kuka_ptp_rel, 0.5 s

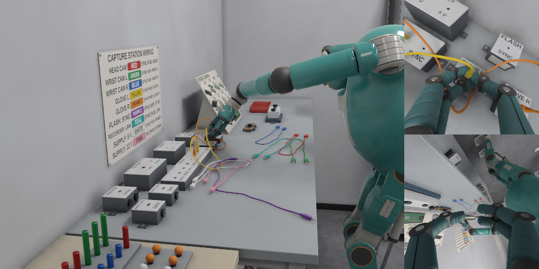R joints -29 84 32 64 -45 105 -3, 220 -596 984, 15 73 -67, -88 40 24, 19, tips 0 -18 129, 12 17 131, -12 17 131. L joints 85 19 -78 61 -142 75 12, 659 49 856, 60 25 -76, 49 -86 11, 0, tips 0 6 143, 12 -13 147, -12 3 141. Torso joints 476. Base. Camera 228 1692 1275, 26 -94 -24, -96 -26 -3

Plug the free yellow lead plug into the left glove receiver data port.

R: GRIP(18.5)
L: PTP_REL {A1 -0.58, A2 -0.38, A3 -0.31, A4 -1.11, A5 -0.40, A6 -1.05, A7 -0.04}
